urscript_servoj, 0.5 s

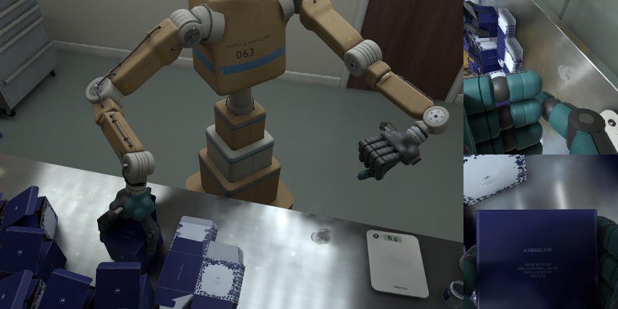R joints -3 65 93 43 -77 152, 422 -677 89, 19 -35 -92, -84 -53 3, 120, tips 0 -79 180, 43 67 183, 14 67 183, -14 67 183, -43 67 183. L joints 69 16 18 70 -95 -101, 677 54 212, -14 -79 -59, 13 58 -81, 0, tips 0 0 181, 43 -9 145, 14 -9 145, -14 -9 145, -43 -9 145. Torso joints 530. Camera 1139 -732 1125, -60 36 -72, 52 85 0
servoj([-0.0565, 1.1408, 1.6282, 0.7580, -1.3442, 2.6605]) # right
rq_move(59) # right
set_thumb([0.000, -0.079, 0.180]) # right
set_index([0.043, 0.067, 0.183]) # right
set_middle([0.014, 0.067, 0.183]) # right
set_ring([-0.014, 0.067, 0.183]) # right
set_little([-0.043, 0.067, 0.183]) # right
servoj([1.2070, 0.2792, 0.3117, 1.2194, -1.6646, -1.7666]) # left
rq_move(255) # left
set_thumb([0.000, 0.000, 0.181]) # left
set_index([0.043, -0.009, 0.145]) # left
set_middle([0.014, -0.009, 0.145]) # left
set_ring([-0.014, -0.009, 0.145]) # left
set_little([-0.043, -0.009, 0.145]) # left
set_torso([0.530])

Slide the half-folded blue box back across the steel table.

servoj([-0.0690, 1.1568, 1.6350, 0.7727, -1.3374, 2.6677]) # right
rq_move(49) # right
set_thumb([0.000, -0.083, 0.180]) # right
set_index([0.043, 0.070, 0.183]) # right
set_middle([0.014, 0.070, 0.183]) # right
set_ring([-0.014, 0.070, 0.183]) # right
set_little([-0.043, 0.070, 0.183]) # right
servoj([1.2082, 0.2798, 0.3090, 1.2199, -1.6645, -1.7682]) # left
set_index([0.043, -0.010, 0.145]) # left
